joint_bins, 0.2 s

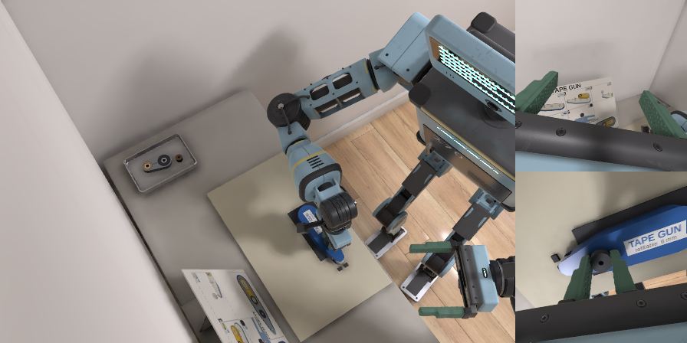R joints 84 33 -74 111 -114 98 91, 435 -125 55, 0 0 -100, -32 -95 0, 26. L joints 80 32 -18 129 -125 68 15, 515 119 480, 72 -69 -7, -69 -71 -11, 110. Torso joints 424. Base. Camera 911 126 1444, -31 -34 -89, -73 69 -2

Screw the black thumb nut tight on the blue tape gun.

119 125 140 127 123 136 207 1 128 128 128 128 128 128 128 255 128 128 128 128
